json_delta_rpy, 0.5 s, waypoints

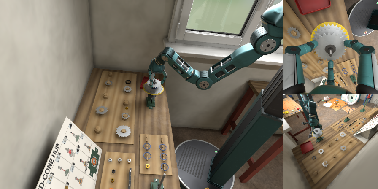R 550 71 198, -3 2 -100, -87 49 3, 81, tips 0 -48 152, 43 25 153, -42 24 153. Base. Camera 260 995 914, 28 -70 -66, -89 -45 11

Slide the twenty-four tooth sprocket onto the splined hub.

{"arm": {"position": {"x": 0.3, "y": -0.3, "z": -13.2}, "rotation": {"roll": -0.2, "pitch": -0.1, "yaw": 0.0}, "grip": 0.45, "thumb": {"thumb_x": 0.0, "thumb_y": 14.2, "thumb_z": -2.3}, "index": {"index_x": -19.0, "index_y": -13.0, "index_z": -5.0}, "middle": {"middle_x": 19.7, "middle_y": -10.8, "middle_z": -4.1}}}
